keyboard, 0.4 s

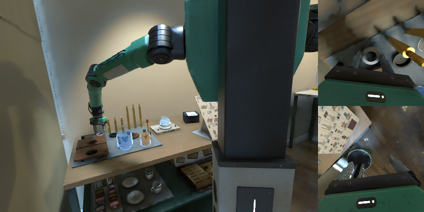R 690 -10 961, 0 100 0, 99 0 -16, 110. L -461 429 1131, 0 100 0, 98 0 -22, 57. Base. Camera 461, -2 22 98, 100 7 0

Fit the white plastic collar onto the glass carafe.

L> d2 r24 x10
